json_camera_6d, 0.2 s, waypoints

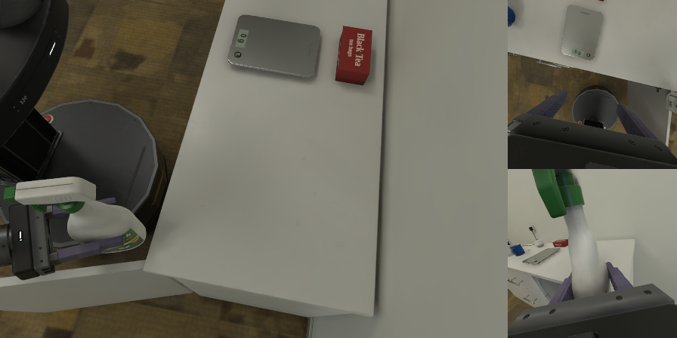R -243 92 603, 91 -17 39, 32 86 -38, 59. L -164 -379 603, -3 40 91, -18 90 -40, 110. Camera 1438, 3 -40 -91
{"right": {"position": [-0.243, 0.092, 0.603], "rotation": [0.272, -0.473, -0.838, 0.325, 0.865, -0.383], "gripper": 0.059}, "left": {"position": [-0.164, -0.379, 0.603], "rotation": [0.983, 0.181, -0.042, -0.182, 0.898, -0.401], "gripper": 0.110}}

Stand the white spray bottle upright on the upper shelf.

{"right": {"position": [-0.277, 0.089, 0.648], "rotation": [0.277, -0.467, -0.840, 0.333, 0.866, -0.372], "gripper": 0.044}, "left": {"position": [-0.164, -0.378, 0.603], "rotation": [0.983, 0.180, -0.044, -0.182, 0.897, -0.402], "gripper": 0.110}}
